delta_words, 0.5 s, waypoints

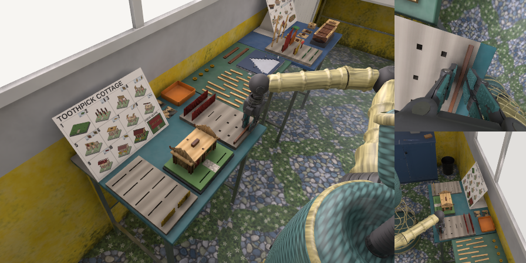R 273 847 861, 0 100 0, 79 0 -61, 25. Camera 890, 2 72 69, 100 -3 0

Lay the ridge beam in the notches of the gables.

R down 3 tipaway 0 close 25
